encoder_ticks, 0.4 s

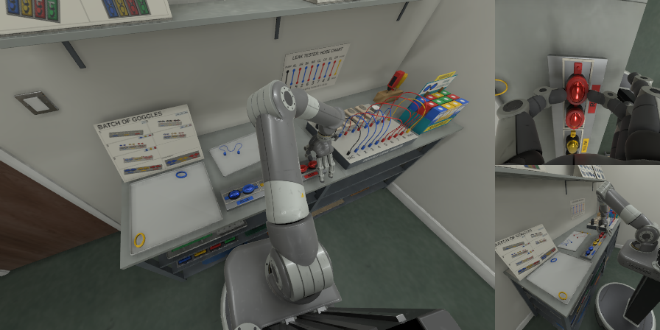R joints -3 53 -56 99 28 69 81, 499 -339 870, -7 -1 -100, -98 -18 7, 33, tips 0 -30 158, 30 97 175, 0 26 160, -30 104 173. Torso joints 729. Base. Camera 14 139 1592, 61 -15 -78, -24 -97 0
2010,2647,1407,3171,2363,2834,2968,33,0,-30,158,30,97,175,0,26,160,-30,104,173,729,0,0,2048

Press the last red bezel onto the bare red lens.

2012,2649,1409,3171,2365,2832,2968,39,0,-33,158,30,100,174,0,29,160,-30,108,171,729,0,0,2048
